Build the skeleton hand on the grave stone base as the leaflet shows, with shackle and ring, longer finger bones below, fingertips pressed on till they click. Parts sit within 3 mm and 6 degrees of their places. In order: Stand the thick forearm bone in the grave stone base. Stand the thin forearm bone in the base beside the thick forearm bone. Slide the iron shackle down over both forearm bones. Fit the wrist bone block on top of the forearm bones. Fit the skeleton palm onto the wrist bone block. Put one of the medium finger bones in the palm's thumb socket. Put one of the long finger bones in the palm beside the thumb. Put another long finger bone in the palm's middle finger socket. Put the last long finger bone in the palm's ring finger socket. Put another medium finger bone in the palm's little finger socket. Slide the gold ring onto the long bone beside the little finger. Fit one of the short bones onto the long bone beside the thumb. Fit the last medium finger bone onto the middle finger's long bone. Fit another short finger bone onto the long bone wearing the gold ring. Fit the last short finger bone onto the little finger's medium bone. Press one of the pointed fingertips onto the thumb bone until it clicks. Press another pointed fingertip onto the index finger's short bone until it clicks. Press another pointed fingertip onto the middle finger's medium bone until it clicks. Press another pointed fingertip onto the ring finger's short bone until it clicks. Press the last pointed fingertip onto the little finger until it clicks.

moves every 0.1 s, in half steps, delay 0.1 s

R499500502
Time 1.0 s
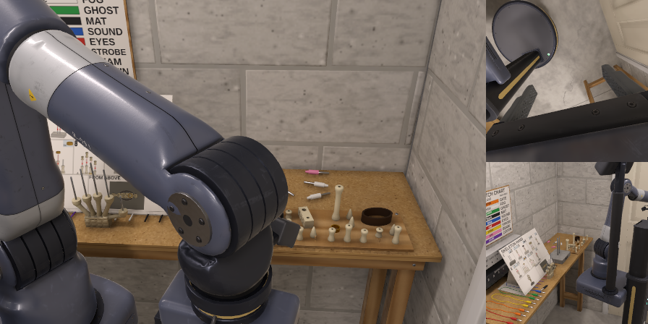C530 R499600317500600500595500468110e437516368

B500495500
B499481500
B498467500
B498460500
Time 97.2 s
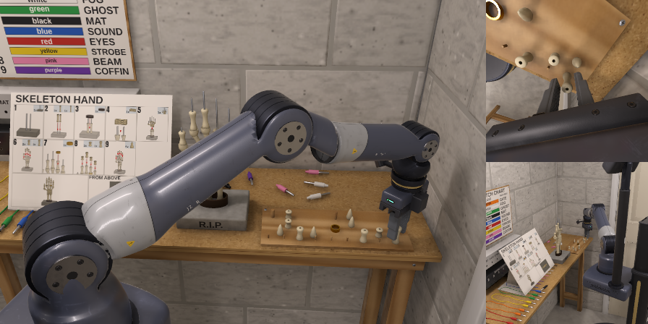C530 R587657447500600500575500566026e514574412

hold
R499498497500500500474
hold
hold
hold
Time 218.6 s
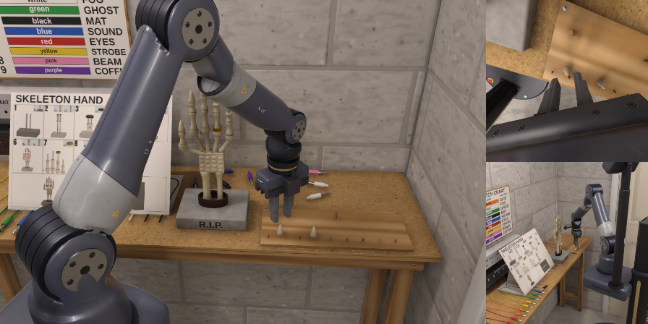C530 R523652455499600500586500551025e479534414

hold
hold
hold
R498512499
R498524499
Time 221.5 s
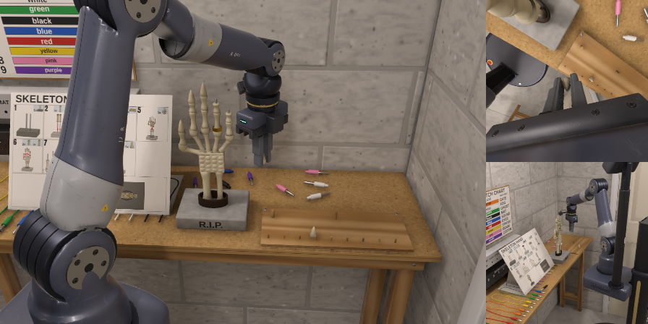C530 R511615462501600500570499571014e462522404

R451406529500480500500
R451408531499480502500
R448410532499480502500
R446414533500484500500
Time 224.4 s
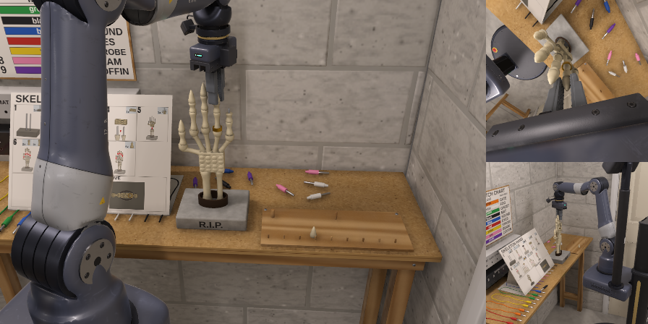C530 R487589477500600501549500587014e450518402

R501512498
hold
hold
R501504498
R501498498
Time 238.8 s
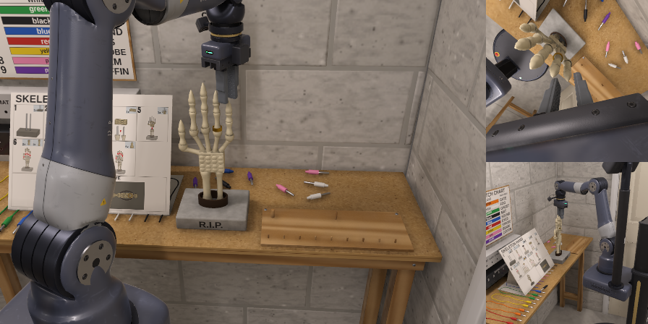C530 R493585476500600500557500582025e452519403

R476424451
R469438438
R468454434
R470468441
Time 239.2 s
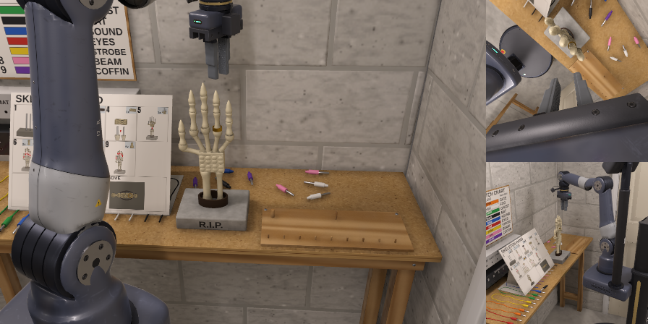C530 R488570466500600500557500582025e447516393

R478480456
R486490471
R494496486
hold
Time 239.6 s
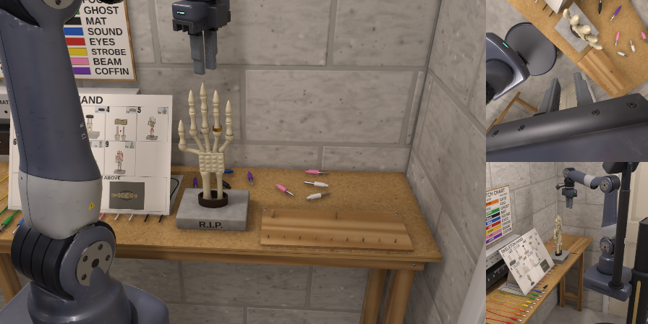C530 R483565457500600500557500582025e442514384

hold
hold
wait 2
R503500499
hold
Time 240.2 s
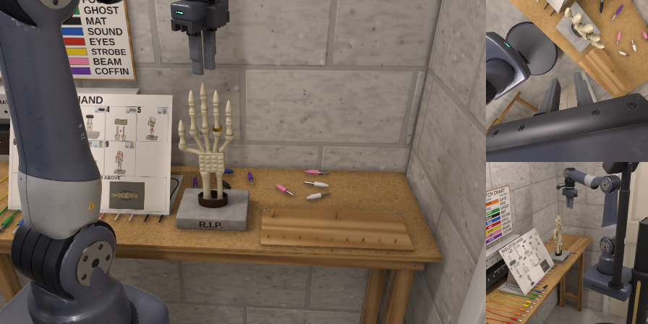C530 R483565456500600500557500582025e441514384

hold
hold
hold
hold
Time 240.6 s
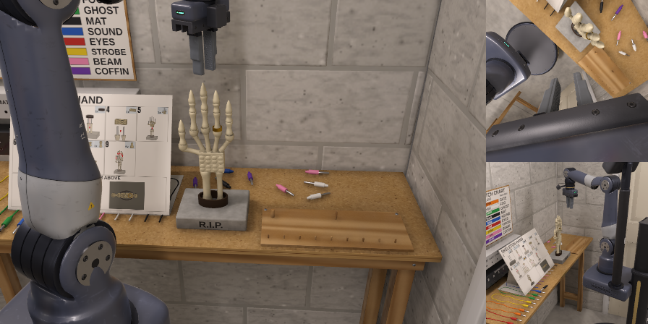C530 R483565456500600500557500582025e442514384

hold
hold
hold
hold
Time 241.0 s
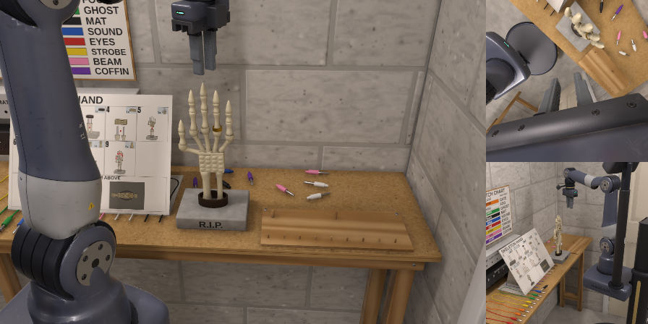C530 R483565456500600500557500582025e442514384

done
